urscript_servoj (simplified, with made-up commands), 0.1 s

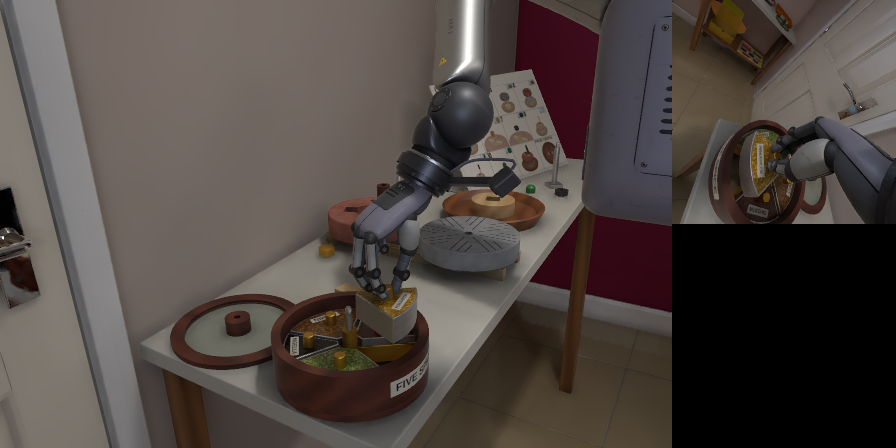R joints 117 18 52 138 -142 -40 91, 303 88 130, 0 0 -100, 55 84 0, 7, tips 13 30 105, 20 49 105, 6 50 105, -8 36 48. Torso joints 731. Base. Camera 30 567 418, 54 -76 -36, -83 -56 -5
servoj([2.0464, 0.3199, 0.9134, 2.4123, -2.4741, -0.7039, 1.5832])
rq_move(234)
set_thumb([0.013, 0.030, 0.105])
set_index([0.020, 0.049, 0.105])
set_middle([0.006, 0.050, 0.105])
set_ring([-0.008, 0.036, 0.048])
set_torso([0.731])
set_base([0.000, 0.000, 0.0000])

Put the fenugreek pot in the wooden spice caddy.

servoj([2.0012, 0.3187, 0.8998, 2.4000, -2.5234, -0.7191, 1.5904])
rq_move(255)
set_thumb([0.013, 0.037, 0.103])
set_index([0.019, 0.046, 0.104])
set_middle([0.005, 0.045, 0.104])
set_ring([-0.008, 0.035, 0.049])
